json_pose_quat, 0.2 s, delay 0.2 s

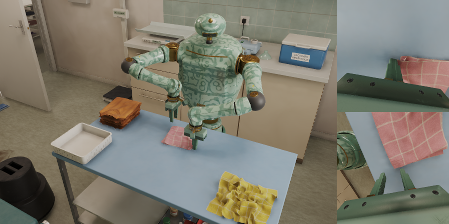R 345 -89 68, 0 0 -100, 100 1 0, 40. L 470 108 13, 0 0 -100, 1 -100 0, 0. Base. Camera 1613 611 1001, -74 -43 -52, -49 87 -2
{"right": {"position": [0.345, -0.089, 0.068], "rotation": [0.002, -0.705, -0.709, -0.001], "gripper": 0.040}, "left": {"position": [0.470, 0.108, 0.013], "rotation": [0.002, 1.000, 0.004, -0.001], "gripper": 0.000}, "base": [0.000, 0.000, 0.000]}

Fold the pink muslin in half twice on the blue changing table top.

{"left": {"position": [0.474, 0.109, 0.011], "rotation": [0.002, 1.000, 0.006, 0.000]}}
